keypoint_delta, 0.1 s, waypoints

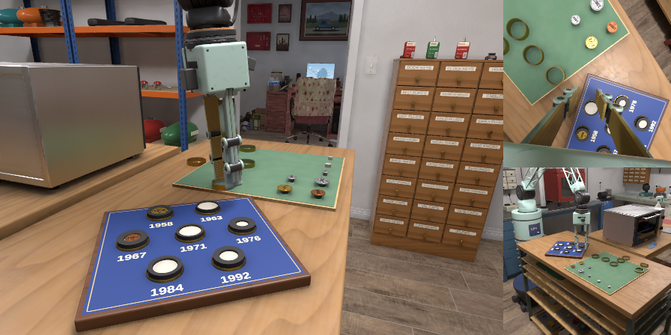R -46 211 610, 10 99 4, 46 -1 -89, 45. Base. Camera 1155, 1 31 95, 100 -2 0

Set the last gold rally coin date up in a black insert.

R599499552482501496482503496 B500501500
